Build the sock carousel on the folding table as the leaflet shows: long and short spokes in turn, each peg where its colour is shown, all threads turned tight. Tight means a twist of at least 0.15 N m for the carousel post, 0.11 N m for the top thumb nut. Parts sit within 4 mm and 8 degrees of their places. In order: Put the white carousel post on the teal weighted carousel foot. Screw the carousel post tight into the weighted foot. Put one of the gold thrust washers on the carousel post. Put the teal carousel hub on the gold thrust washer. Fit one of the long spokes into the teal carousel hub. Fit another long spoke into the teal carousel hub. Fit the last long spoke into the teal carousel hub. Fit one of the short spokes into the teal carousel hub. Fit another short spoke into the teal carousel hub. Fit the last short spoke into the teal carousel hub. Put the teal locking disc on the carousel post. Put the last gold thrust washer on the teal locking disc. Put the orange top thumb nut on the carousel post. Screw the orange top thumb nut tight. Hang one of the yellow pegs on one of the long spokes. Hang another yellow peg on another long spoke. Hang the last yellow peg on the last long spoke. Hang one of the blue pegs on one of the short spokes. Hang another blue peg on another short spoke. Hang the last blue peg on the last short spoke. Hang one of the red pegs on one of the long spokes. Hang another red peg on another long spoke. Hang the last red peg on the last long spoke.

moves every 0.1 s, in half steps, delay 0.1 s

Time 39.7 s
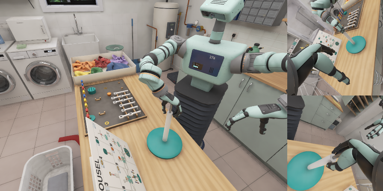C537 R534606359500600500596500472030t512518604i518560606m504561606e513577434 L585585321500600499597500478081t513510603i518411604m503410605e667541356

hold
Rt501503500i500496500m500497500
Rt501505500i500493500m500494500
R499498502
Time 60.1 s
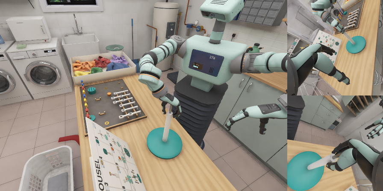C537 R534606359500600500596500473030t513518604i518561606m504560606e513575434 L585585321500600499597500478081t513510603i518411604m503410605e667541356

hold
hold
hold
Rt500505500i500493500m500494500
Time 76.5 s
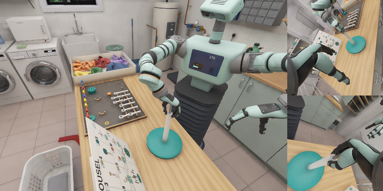C537 R534607359500600500595501468018t512523604i518554606m503553606e511574436 L585585321500600499597500478081t513510603i518411604m503410605e667541356

R498496504500550500500t502520493i499486495
R501496503499580502500t503521493m501492497
R500498504497592501500t503523492i499484494
R500496504498594499500t503526490i499482493m501491496
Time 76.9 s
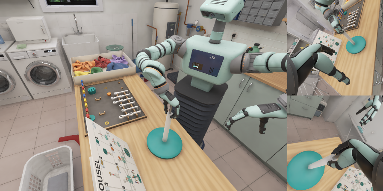C537 R534607359499600501566501425017t512524604i518554605m503553605e501574445 L585585322500600499597500478081t513510603i518411604m503410605e667541356

R499496502498594499500
R501496503498596499500m500490496
R501496503497596501500t504526489
R501496503497594501500
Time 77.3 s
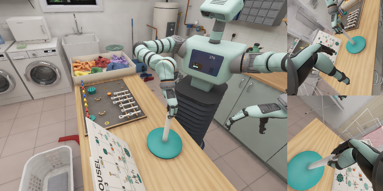C537 R534607359500600501508501400017t512524604i518554605m503553605e499566449 L585585321500600499597500478081t513510603i518411604m503410605e667541356

R501496503498594499500
R499496502500596500500
R499496502499596502500
R499496502499590502500
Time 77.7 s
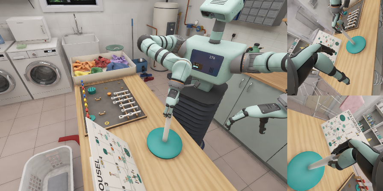C537 R534607359500600500433500426017t509524604i518553605m503553606e509553440 L585585321500600499597500478081t513510603i518411604m503410605e667541356

R498494504499556502500
Rt510527490
hold
R496496507500502500500t512527489m501489495
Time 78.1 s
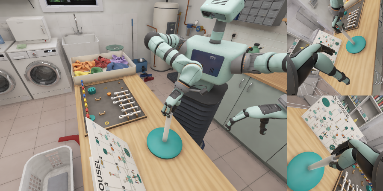C537 R534607359500600500417500444017t507524604i518552605m503554606e514549436 L585585321500600499597500478081t513510603i518411604m503410605e666541356

hold
Rt513527489
R500496504500504500500
R500496504500530500500
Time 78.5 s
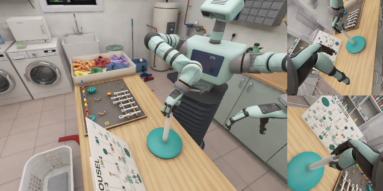C537 R534607359500600500416499445017t508524604i518552605m504554606e515549436 L585585321500600499597500478081t513510603i518411604m503410605e667541356

R498496504500552500500
R500494504500538500500
Rt514528489
hold
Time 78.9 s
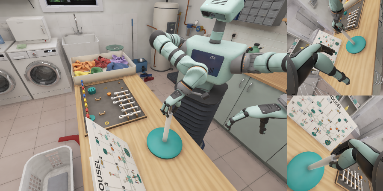C537 R534607359500600500406500467016t508524604i518552605m504554606e521547432 L585585321500600499597500478081t513510603i518411604m503410605e666541356

hold
R499496506500530500500t515528488
R500496504500556500500
R501494503499540502500
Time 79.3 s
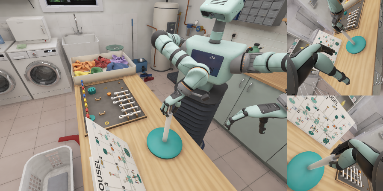C537 R533607359500600500401500487016t507524604i519552605m504553605e527546429 L585585321500600499597500478081t513510603i518411604m503410605e667541356

R501494503499514502500t517528488
R499494506500504500500
hold
R500496504500506500500
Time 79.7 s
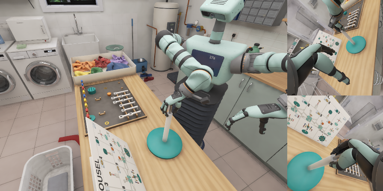C537 R533607359499600500400499492016t507524604i519552605m504554605e529546429 L585585321500600499597500478081t513510603i518411604m503410605e666541356

R500496504500526500500
R500494504500542500500
R501494503500532500500
hold
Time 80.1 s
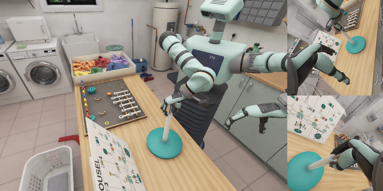C537 R533607359499600500401499511015t506524604i519552605m504552605e533547426 L585585322500600499597500478081t513510603i518411604m503410605e667541356

hold
hold
R501472503t513521493i498487495m500493497
R501448503t506507499i499495499m500498499
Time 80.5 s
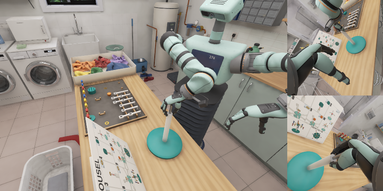C537 R533607359499600500401499513015t506524604i519553605m504552605e535547426 L584585322500600499597500478081t513510603i518411604m503410605e666541356

R499420502t498500500i500499500m500501500
R502414505t493493501i501506502m500504501
R501430507t494493500i501507501m500505501
R498450504t500492500i500508500m500507500
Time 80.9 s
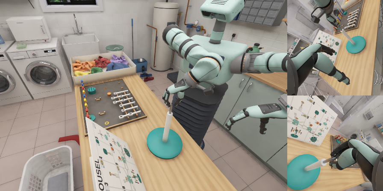C537 R534590359499600500401499514017t507524604i519553606m504554605e537538428 L585585322500600499597500478081t513510603i518411604m503410605e667541356

R496474503t504492500i500509500m500509500
Rt505494501i499507500
Ri499504500
hold
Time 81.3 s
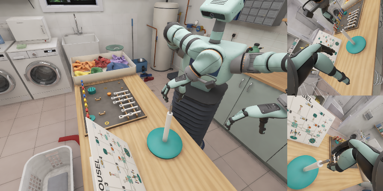C537 R533587359500600500401500514032t511517604i518561605m503562605e538537428 L585585321500600499597500478081t513510603i518411604m503410605e666541356

R502496505t501500500i500501500
Rt501500500
hold
R499496506
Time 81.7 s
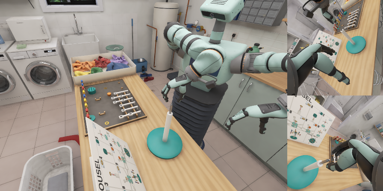C537 R534587359499600500401499514034t512516604i518562605m503563605e538537428 L585585321500600499597500478081t513510603i518411604m503410605e667541356

hold
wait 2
L500494504
R500496504
Re501512498 Le497512496
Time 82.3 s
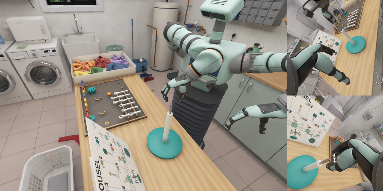C537 R534587359499600500401499514034t512516604i518563605m503563605e538537428 L585585321500600499597500478081t513510603i518411604m503410605e666540356

R500496504e501516498 L500496504e497520496
R500496504e503518499 L501496503e497526496
Re503516499 Le497528496
Re504520497 Le497532496
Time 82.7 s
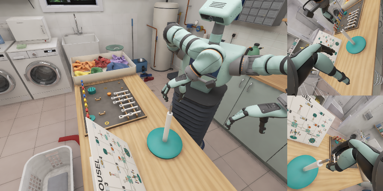C537 R534587359499600500401499514034t512516604i518563605m503563605e538539429 L585585321500600499597500478081t513510603i518411604m503410605e666544356

Re504522497 Le496534494
R502494505e504524497 Le495538493
Re504524497 Le493538492
Re504526496 L500494504e493540492
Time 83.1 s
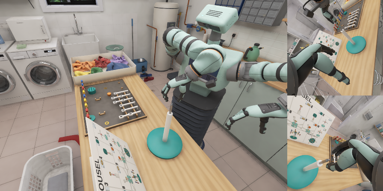C537 R534586359499600500401499514034t512516604i518563605m503563605e538543429 L585585321500600499597500478081t513510603i518411604m503410605e666551355

Re504526496 Le491540491
Re504526496 L500496504e489542490
R500498504e505526494 Le489538490
Re505524494 L500498504e489534490
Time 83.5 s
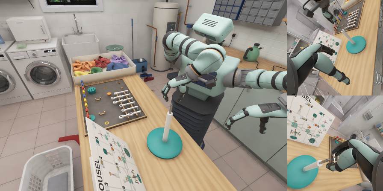C537 R534586359499600500401499514034t512516604i518563605m503563605e538549429 L585585321500600499597500478081t513510603i518411604m503410605e665562352

Re505520494 Le488528492
R500498504
Re504514493 L500498504e492514494
hold
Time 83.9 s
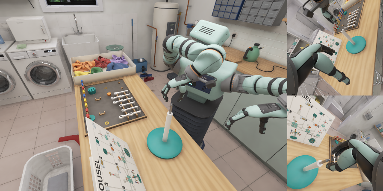C537 R534586359499600500401499514034t512516604i518563605m503563605e539551429 L585585321500600499597500478081t513510603i518411604m503410605e664566351

hold
hold
hold
hold
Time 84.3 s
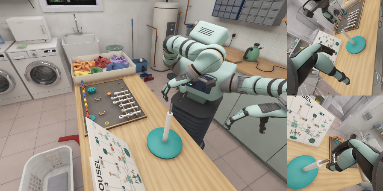C537 R534586359499600500401499514034t512516604i518563605m503563605e539551428 L585585322500600499597500478081t513510603i518411604m503410605e664567351

hold
Rt500498501i499503501m500498499
Rt500491501i498511501m500487492
Rt501482500i497519500m501477478
Rt501478499i496521498m501479468
Rt501482498i497516497m502488471
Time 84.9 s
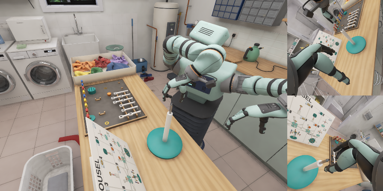C537 R534586359499600500401499514044t513504605i516577606m504544590e539552428 L585585322500600499597500478081t513510603i518411604m503410605e664567351

Rt500489498m501496480
Rm500498492
Rm500499495
R497498505t500501500i500494501
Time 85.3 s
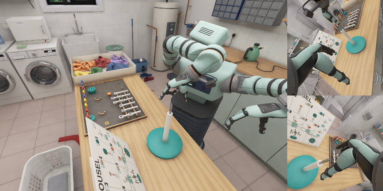C537 R534587359499600500401499514061t513490603i513589604m505536565e539552428 L585585322500600499597500478081t513510603i518411604m503410605e664567351

R479500512500490500500t500507501i500488497e475496514
R451502522500474500500t500510499i500484490e437488536
R422506535500460500500t500512494i500487487e395498553
R402514543498452499500t500513487i500490490e369520564
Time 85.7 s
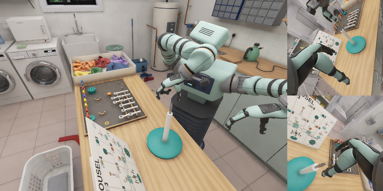C537 R526587362499600500400499501044t513498604i513573598m505536563e532550432 L585585321500600499597500478081t513510603i518411604m503410605e664567351

R394528545498452499500t500510488i500492496e368544568
R397544545500456500500t500511492i500497499e377568566
R406556540499462502500t500504499i500499500e397580558
R412568537499468502500t500504500i501494498m500500498e413584562
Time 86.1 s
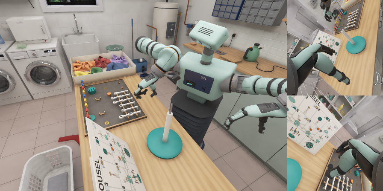C537 R501597371499600499407498463025t513513591i513565592m505536563e497562451 L584585322500600499597500478081t513510603i518411604m503410605e664567351

R418574535500472500500t500503499i500498500m500500499e430580559
R417576537500474500500t500505498i500496499e444578559 Le494498499
R417578537500476500500t500500499i500501501m500500501
R419580536500476500500t500500499i500499500
